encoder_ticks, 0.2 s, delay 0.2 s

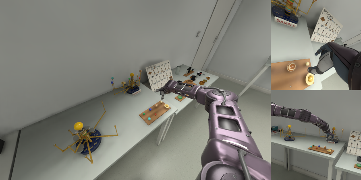R joints 79 63 -100 70 61 -43 53, 572 -453 113, 0 1 -100, 89 -46 -1, 29, tips 13 10 104, 13 68 105, 5 36 62, -8 34 55, -18 32 50. Torso joints 707. Base. Camera 130 -36 639, 72 -29 -63, -38 -93 0
2952,2760,907,2849,2748,1562,2651,29,13,10,104,13,68,105,5,36,62,-8,34,55,-18,32,50,707,0,0,2048

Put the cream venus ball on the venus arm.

2869,2692,913,2696,2762,1641,2654,30,12,11,104,13,68,106,5,36,62,-8,34,54,-18,32,50,707,0,0,2048
